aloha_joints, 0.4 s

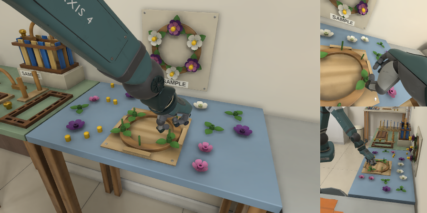R joints 44 12 124 5 20, 439 -333 63, 19 11 -98, 50 -87 0, 9, tips 18 30 106, 18 64 108, 7 43 73. Torso joints 487. Base. Camera -1 -280 407, 85 -4 -52, -4 -100 2
[0.772, 0.211, 2.172, 0.082, 0.352, 0.09, 0.018, 0.030, 0.106, 0.018, 0.064, 0.108, 0.007, 0.043, 0.073, 0.487, 0.000, 0.000, 0.000]

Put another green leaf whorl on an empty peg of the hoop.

[0.818, 0.381, 1.921, 0.165, 0.346, 0.09, 0.018, 0.029, 0.107, 0.018, 0.064, 0.108, 0.007, 0.043, 0.074, 0.487, 0.000, 0.000, 0.000]
